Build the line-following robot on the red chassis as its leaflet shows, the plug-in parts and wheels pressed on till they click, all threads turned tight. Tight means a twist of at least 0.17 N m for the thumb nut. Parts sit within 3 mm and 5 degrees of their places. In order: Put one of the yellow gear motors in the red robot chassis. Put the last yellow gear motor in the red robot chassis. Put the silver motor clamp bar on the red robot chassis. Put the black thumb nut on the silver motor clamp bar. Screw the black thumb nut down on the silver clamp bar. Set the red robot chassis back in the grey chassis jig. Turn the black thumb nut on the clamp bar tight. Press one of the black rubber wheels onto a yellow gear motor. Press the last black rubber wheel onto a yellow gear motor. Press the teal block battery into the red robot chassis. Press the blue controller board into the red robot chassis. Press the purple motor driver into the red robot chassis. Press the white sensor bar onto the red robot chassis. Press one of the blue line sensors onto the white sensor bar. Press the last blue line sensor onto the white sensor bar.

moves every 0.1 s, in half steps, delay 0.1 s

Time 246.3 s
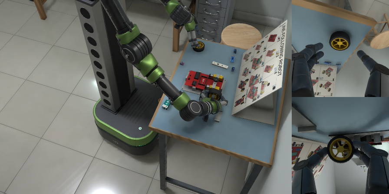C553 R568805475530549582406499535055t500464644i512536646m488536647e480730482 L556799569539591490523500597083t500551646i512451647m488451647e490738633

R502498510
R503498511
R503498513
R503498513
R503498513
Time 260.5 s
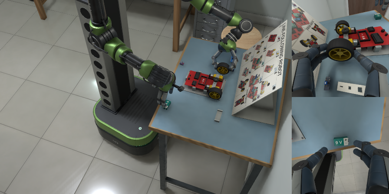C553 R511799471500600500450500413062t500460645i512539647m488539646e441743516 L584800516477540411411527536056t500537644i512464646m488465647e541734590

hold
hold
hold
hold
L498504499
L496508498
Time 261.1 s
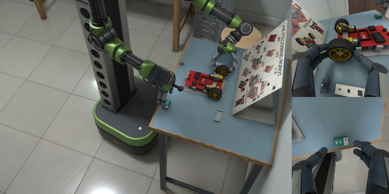C553 R511799471500600500450500413062t500460645i512539647m488539646e441743516 L583803515477540411410527536056t500537644i512463646m488465647e543733588

L496512495497498501500
L494514495t500463487i500533490
L496514495497498501500
L497510496
hold
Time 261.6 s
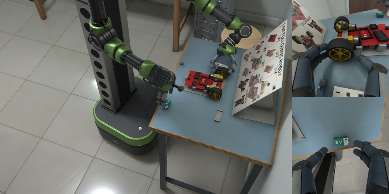C553 R511799471500600500450500413062t500460645i512539647m488539646e441743516 L583805514477539411410527534056t500537644i512464646m488465647e545732587

L497502501
L497500501
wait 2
L497498501497500501500
L497496501
L498496499
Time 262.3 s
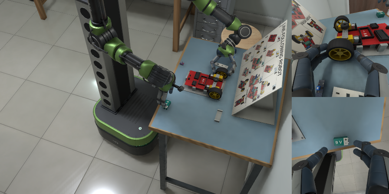C553 R511799471500600500450500413062t500460645i512539647m488539646e441743516 L583806513477538410410527534056t500537644i512464646m488465647e546731587

L497496496
L494498495
L493498492
L493498492
L494498490
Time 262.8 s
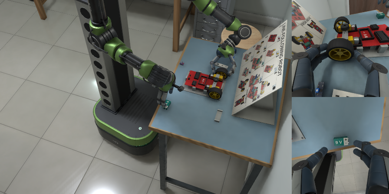C553 R511799471500600500450500413062t500460645i512539647m488539646e441743516 L582806512477537410410527534056t500537644i512464646m488465647e546731586

L494498490
L494498490
L492498489
L489498486
L489498483
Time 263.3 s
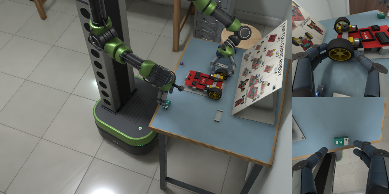C553 R512799471500600500450500413062t500460645i512539647m488539646e441743516 L582806511477537410410527534056t500537644i512463646m488464647e546731586

L488498480
L487498477
L485498477
hold
hold
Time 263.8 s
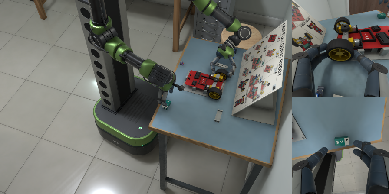C553 R512799471500600500450500413062t500460645i512539647m488539646e441743516 L582806511477538410410527534056t500536644i512463646m488464647e546731585

L489498487
L494498495
L496500500
L496500503
L496498503
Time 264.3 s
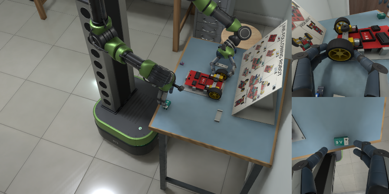C553 R511799471500600500450500413062t500460645i512539647m488539646e441743516 L582806511477538410410527534056t500536644i512463646m488464647e546731585

hold
L496498500
hold
hold
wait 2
Lt500480496i500517497m500517497
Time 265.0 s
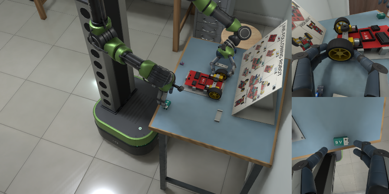C553 R511799471500600500450500413062t500460645i512539647m488539646e441743516 L582806511477537410410527534056t500536644i512463646m488464647e546731586

Lt500499500i500501500m500501500
Lt500501500i500499500m500499500
Lt500503500i500498500m500498500
Lt500504500i500497500m500498500
Lt500510501i500493500m500493500
Lt500512501i500493500m500492500
Lt500514501i500496500m500494500
Lt500515501m500498500
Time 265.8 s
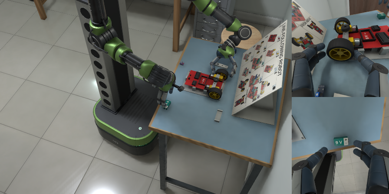C553 R511799471500600500450500413062t500460645i512539647m488539646e441743516 L582806511477537410410527534067t500539644i512454647m488455647e546731586

Lt500516501
Lt500517500
Lt500517500
Lt500518499
Lt500519499
Lt500520499
Lt500521499
Lt500522498
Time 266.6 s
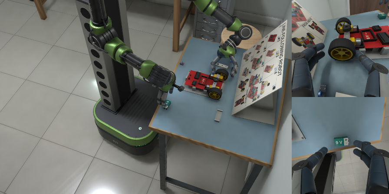C553 R512799471500600500450500413062t500460645i512539647m488539646e441743516 L583805511477537410410527534071t500542646i512454647m488454647e547731586

hold
Lt500522497
Lt500523497
hold
Lt500524497
Lt500524496
Lt500525496
L485504503
L493496514t500525496
L501486528501502498500t500525496
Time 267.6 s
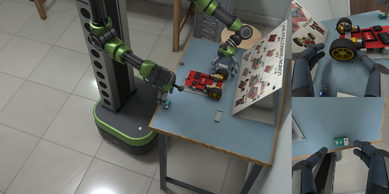C553 R512799471500600500450500413062t500460645i512539647m488539646e441743516 L584805511478537410410527533074t500545645i512454647m488454647e547730586

L506478541496508487500t500524496
L518468548489514469500t500495501
L520468549484522453500t500482503
L519472546480530443500t500481503
L516472540479534435500
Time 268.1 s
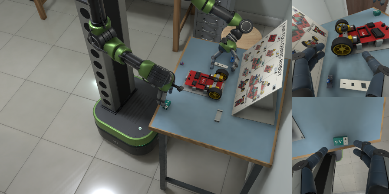C553 R511799471500600500450500413062t500460645i512539647m488539646e441743516 L585801518476536410417541538088t500559644i512454647m488454647e542734591

L515474537480538434500
L514478534482542434500t500498500
L516482531484544435500
L518486527486546436500
L518486527487548437500
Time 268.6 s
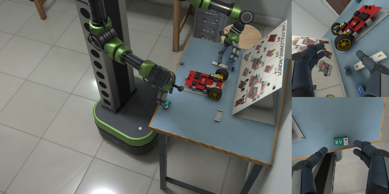C553 R511799471500600500450500413062t500460645i512539647m488539646e441743516 L589796526468537413458577548077t500548645i512454647m488454647e536737594

L518488525491550439500
L517488524493552440500
L515490523494552441500
L515490523496554442500
L515488523501554442500
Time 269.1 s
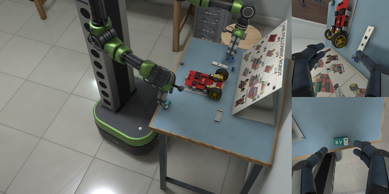C553 R511799471500600500450500413062t500460645i512539647m488539646e441743516 L593794532457548424513587547077t500548645i512454647m488454647e534738595

L516486522502556443500
L516484522506556445500
L514486521507554447500
L509490514506538462500
L503494508
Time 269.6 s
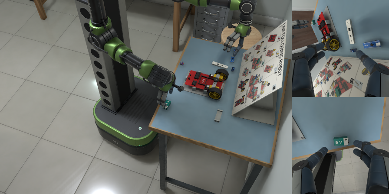C553 R511799471500600500450500413062t500460645i512539647m488539646e441743516 L596792537454568444563570534077t500548645i512454647m488454647e531739595

L501496503
hold
hold
hold
Lt500504501i500496501m500496501
Lt500513502i500487502m500487501
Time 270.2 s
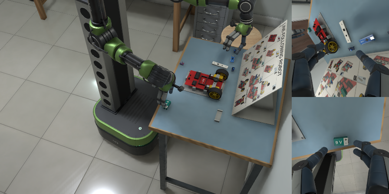C553 R511799471500600500450500413062t500460645i512539647m488539646e441743516 L597791538455573449571564529077t500548645i512454647m488454647e530739595

Lt500521501i500482501m500478500
Lt500521500i500477499m500481500
Lt500515498m500484498
hold
Lm500496499
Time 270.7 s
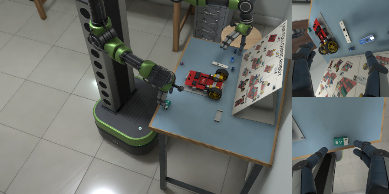C553 R511799471500600500450500413062t500460645i512539647m488539646e441743516 L597791538455573449571564529126t500573646i512427647m488428647e530739595

hold
R497500501 Lt500496500i500504500m500504500
R498508499 Lt500488500i500512500m500512500
R496518498 Lt500488500i500511500m500512500
R496532498 Lt500489500i500510500m500511500
R496540498 Lt500489500i500511500m500511500
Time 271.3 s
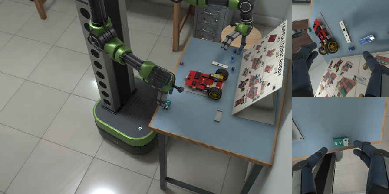C553 R511801470500600500450500413062t500460645i512539647m488539646e441743516 L597791538455573449571564529109t500563646i512437647m488438647e530739595

R496544498 Lt500489500i500511500m500511500
R498542499 Lt500489500i500510500m500511500
R497534501 Lt500489498i500511499m500511498
R497524501 Lt500489493i500511495m500511493
R497514501 Lt500488488i500511491m500512488
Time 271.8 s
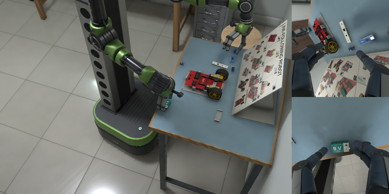C553 R511809470500600500450500413062t500460645i512539647m488539646e441743515 L597791538455573449571564529075t500546645i512453646m488455646e530739595

Lt500487486i500513485m500512486
Lt500488490i500511488m500511490
Lt500489495i500510493m500511495
Lt500491499i500510498m500509499
R499498502 Lt500497498i500503499m500503499
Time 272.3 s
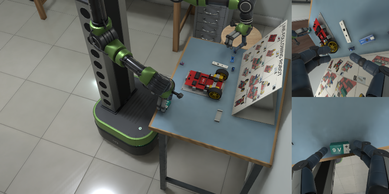C553 R511811470500600500450500413062t500460645i512539647m488539646e441743515 L597791538455573449571564529038t500528630i512472631m488473631e530739595

Lt500497500i500503500m500503500
Rt500505500i500495500m500495500 Lt500497499i500502499m500502499
Lt500493497i500505498m500505498
Rt500505500i500495500m500495500 Lt500499500i500501500m500501500
Rt500505500i500495500m500495500 Li500501501
Rt500505500i500495500m500495500
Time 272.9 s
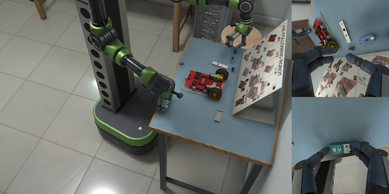C553 R511811470500600500450500413054t500464645i512535647m488535646e441743515 L597791538455573449571564529025t500520628i512478630m488479629e530739595

Rt500505500i500495500m500495500
Rt500505500i500495500m500495500
Rt500501500i500499500m500499500
Rt500506499i500495499m500495499
Rt500513497i500490498m500490498
Rt500517495i500487497m500487497
hold
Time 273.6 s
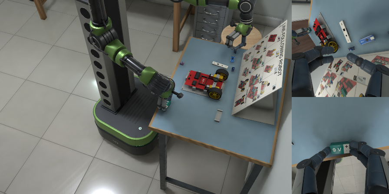C553 R511811470500600500450500413044t500470645i512530647m488531647e441743515 L597791538455573449571564529028t500523629i512478631m488478630e530739595

Rt500516496i500486497m500486497
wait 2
R499478502
R506458505500498500500
R531436523500496500500
R560426540500494500500
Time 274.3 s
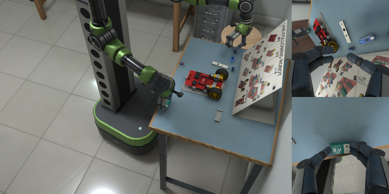C553 R511808470500600500450500413043t500470645i512530647m488531647e441743516 L597791538455573449571564529028t500523629i512478631m488478630e530739595

R591428560500494500500
R611436573501492498500
R625448585503492499500
R631458590503490499500
R635474592501490498500
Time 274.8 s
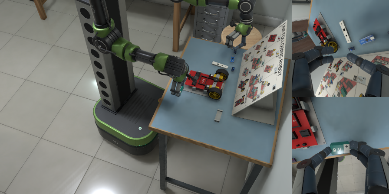C553 R529794482500600500455500411043t500470645i512530647m488531647e447743511 L597791538455573449571564529028t500523629i512478631m488478630e530739595

R631488590501492498500
R613512578501492498500
R588530561
R553544536501496498500
R525544517
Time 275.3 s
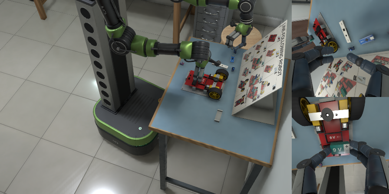C553 R554794500499600500460499408043t500470645i512530647m488531647e464741508 L597792538455573449571564529028t500523629i512478631m488478630e529739595

R506532505
hold
hold
hold
hold
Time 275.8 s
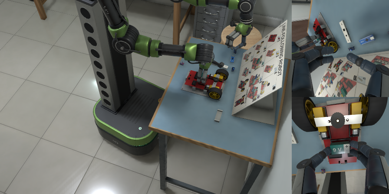C553 R558800502500600500461500408043t500470645i512530647m488531647e467740508 L597791538455573449571564529028t500523629i512478631m488478630e529739595

hold
hold
hold
R496498498
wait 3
R500504500499500502500
R500508500498500504500
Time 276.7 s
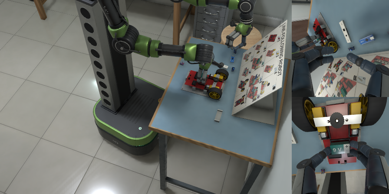C553 R558800502500600500461500408043t500470645i512530647m488531647e467740507 L597791538455573449571564529028t500523629i512478631m488478630e529739595

R500510500
R499508502
R499508502
R497508501
R497510501
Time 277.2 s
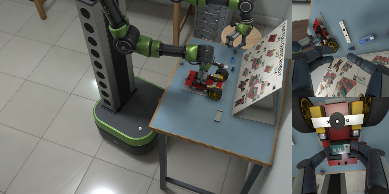C553 R558802502498600499461499408043t500470645i512530647m488531647e468740507 L597791538455573449571564529028t500523629i512478631m488478630e529739595

R498512499
R498514499
R498516499
R497518501
R497518501
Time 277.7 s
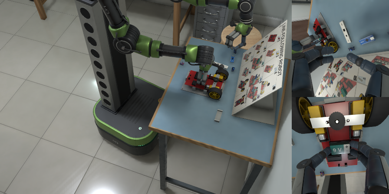C553 R558803502499600499461499408043t500471645i512530647m488531646e468739507 L597791538455573449571564529028t500523629i512478631m488478630e529739595

R497516501
hold
R497510501
R497504501
R497502501
R497500501
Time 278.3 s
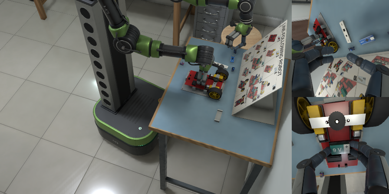C553 R558804502498600498461498408043t500470645i512530646m488531646e469739507 L597791538455573449571564529028t500523629i512478631m488478630e530739595

hold
hold
hold
R497498501500500500500
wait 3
Rt500509498i500491498m500491498
Rt500502500i500498500m500498500
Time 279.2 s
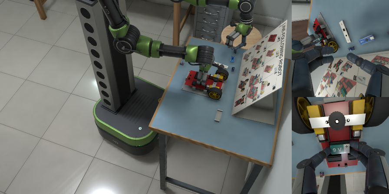C553 R558803502498600499461498408044t500470645i512531647m488531647e468740507 L597791538455573449571564529028t500523629i512478631m488478630e529739595

Rt500499500i500501500m500501500
Rt500498500i500503500m500503500
Rt500497500i500503500m500503500
Rt500497500i500503500m500503500
Rt500497500
Rt500497500
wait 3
R498480499t500507500i500493500m500493500 L499500502504506493500
R501458498502502501500t500512500i500488500m500488500 L500500504505514487500
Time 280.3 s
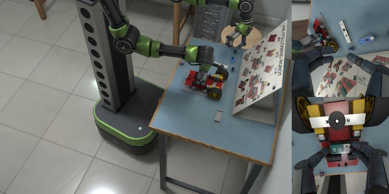C553 R558803502498600499461498408054t500464645i512535647m488535647e468740507 L597792538455573449571564529028t500523629i512478631m488478630e529739595

R506438492511512505500t500512500i500488500m500488500 L503502508510524476500
R514428485521524511500t500512500i500488500m500488500 L507506513514534469500
R525432473532536516500t500511500i500488500m500488500 L511510514518542460500
R534442464536542521500t500504499i500496499m500496499 L512512515522548453500
R543456457540546523500t500502500i500497500m500497500 L511516514524552449500
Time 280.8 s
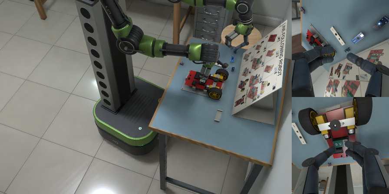C553 R561791499492599512448506415018t500482645i512517647m488518647e472738505 L599793540462586465587546517028t500523629i512478631m488478630e527740595

R543472455542548524500t500503499i500497499m500497499 L508518515524552449500
R535500462536542521500t500509497i500492498m500492498 L506520514524552449500
R525526473528532515500t500499500i500499500m500499500 L506524514524552449500
R512542486516520508500t500504499i500496499m500496499 L503526511521546455500
R505542494t500498502i500502501m500502501 L500530509517540464500
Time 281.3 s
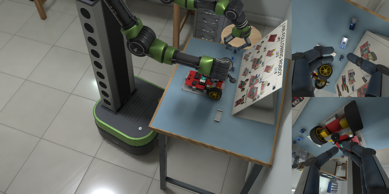C553 R569789492485590540424516437010t500486644i512513646m488513646e485732495 L601798544487599492598511486028t500523629i512478631m488478630e519742597

R500532500t500503500i500498500m500498500 L499532506511526474500
R499522502t500508497i500493498m500493498 L498534504506514485500
R499514502t500498501i500501501m500501501 L499526502
R497510501t500496502
hold
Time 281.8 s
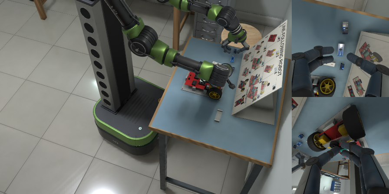C553 R569795492486590542422516439004t500489643i512510646m488510646e487730494 L602804545501600500596499471028t500523629i512478631m488478630e513743599

R497504501t500495502
Rt500495502
Rt500494502
hold
Rt500493503
Rt500493503 L500504500500502500500
Rt500492503 L500512500
L500524500
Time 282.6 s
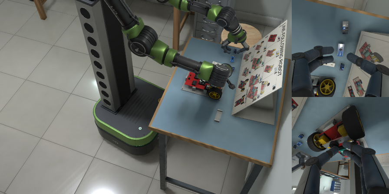C553 R569795492486590542422516439009t500487645i512513647m488513647e487730493 L602805545501600500596499471028t500523629i512478631m488478630e513743599

Rt500492503 L501536498
L501542498
Rt500492503 L500542500
Rt500492503 L500536500
Rt500491503 L499530502
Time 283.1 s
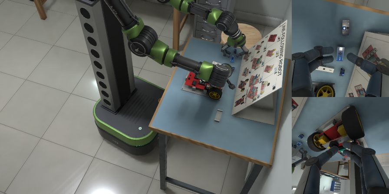C553 R569795492486590542422516439010t500486645i512513647m488513647e487730493 L602812545501600500596499471028t500523629i512478631m488478630e514742599

L499520502
hold
hold
Rt500491502
hold
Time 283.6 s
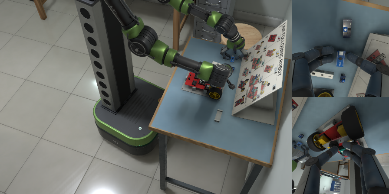C553 R569795492486590542422516439011t500486645i512513647m488513647e487730493 L602816545501600500596499471028t500523629i512478631m488478630e515742598

Rt500490502
hold
Rt500491503 L500502500501500503500
L500502500502500505500
L500504500
hold
